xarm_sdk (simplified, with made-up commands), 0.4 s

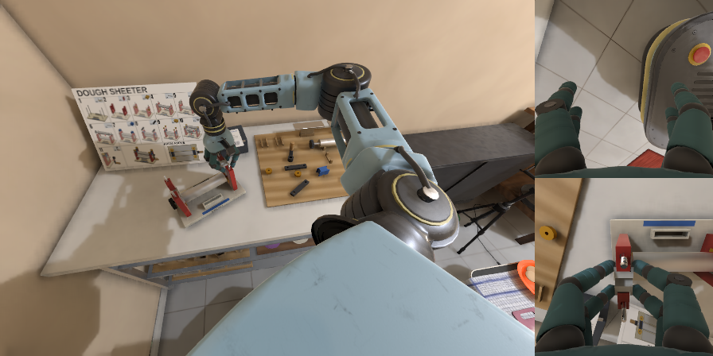R 497 -236 919, -1 0 -100, 12 99 0, 18, tips 19 -17 131, 19 17 131, -19 17 131, -19 -17 131. L 92 290 374, 0 0 -100, 0 -100 0, 112, tips 19 66 131, 19 -66 131, -19 -66 131, -19 66 131. Base. Head -44 52. Camera 105 -53 1354, 44 -43 -78, -70 -72 0
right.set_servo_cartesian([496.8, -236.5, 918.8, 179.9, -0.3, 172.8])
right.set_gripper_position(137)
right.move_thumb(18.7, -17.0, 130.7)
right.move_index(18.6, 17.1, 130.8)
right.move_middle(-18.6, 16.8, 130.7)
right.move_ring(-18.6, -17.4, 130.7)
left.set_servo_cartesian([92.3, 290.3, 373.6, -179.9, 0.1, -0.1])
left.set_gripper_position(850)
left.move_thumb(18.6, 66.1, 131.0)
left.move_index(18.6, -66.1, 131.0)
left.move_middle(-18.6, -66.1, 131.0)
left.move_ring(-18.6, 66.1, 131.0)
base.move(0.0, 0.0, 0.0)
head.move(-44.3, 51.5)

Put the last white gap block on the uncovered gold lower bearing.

right.set_servo_cartesian([497.0, -236.5, 893.9, 179.9, -0.2, 172.8])
right.set_gripper_position(23)
right.move_thumb(18.6, -9.4, 128.0)
right.move_index(18.6, 4.4, 126.5)
right.move_middle(-18.6, 3.9, 126.6)
right.move_ring(-18.6, -5.3, 126.3)
left.set_servo_cartesian([92.5, 290.4, 373.4, -179.9, 0.1, -0.1])
base.move(0.0, 0.1, 0.0)
